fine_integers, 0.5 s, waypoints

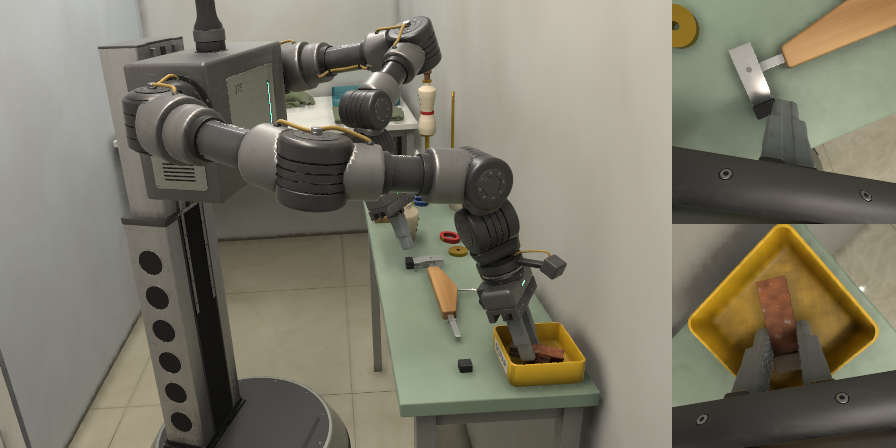R 709 -314 829, 35 -7 -94, -20 -98 0, 23. L 462 -35 863, 36 -10 -93, -27 -96 0, 0. Base. Camera 695 -1148 1373, -30 88 -38, 95 30 -6
70903,-31370,82940,30402,-3136,5560,2308,46173,-3543,86270,30062,-4096,5839,0,0,0,0

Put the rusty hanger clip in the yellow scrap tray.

70861,-31354,81987,30406,-3125,5597,3808,46156,-3540,86283,30061,-4097,5844,31,0,-2,-1
